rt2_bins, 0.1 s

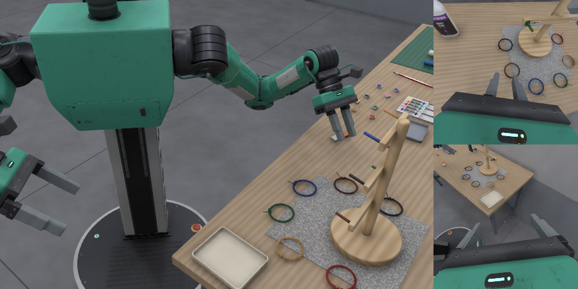R 562 -31 1110, 11 78 -62, 98 2 21, 110. L 236 606 973, 61 26 -75, 40 -92 1, 29. Camera 1062 173 1611, -79 8 -61, 11 99 0

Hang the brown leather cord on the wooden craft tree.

0 128 128 128 128 128 128 0 129 123 113 128 128 128 188
